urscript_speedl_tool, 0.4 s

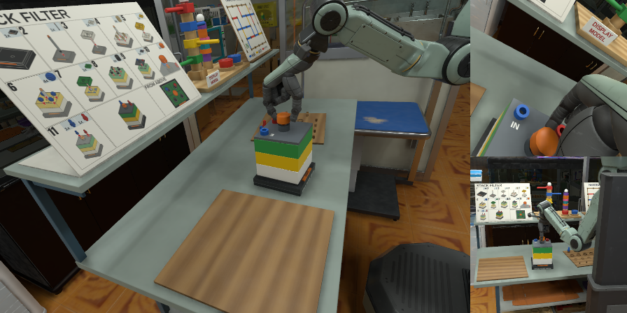R 104 277 674, 7 100 -5, -77 9 64, 24, tips 21 26 148, 20 85 150, 8 54 76, -13 51 67. Base. Camera 494, -6 50 86, 99 12 0

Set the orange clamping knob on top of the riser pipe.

speedl(in_tool([0.001, -0.001, -0.001, 0.01, -0.13, -1.45]), a=5)
rq_move(199)
set_thumb([-0.003, -0.001, 0.000])
set_index([0.000, 0.004, 0.000])
set_middle([0.000, -0.003, 0.021])
set_ring([0.000, -0.004, 0.019])
set_base([0.000, 0.000, 0.000])
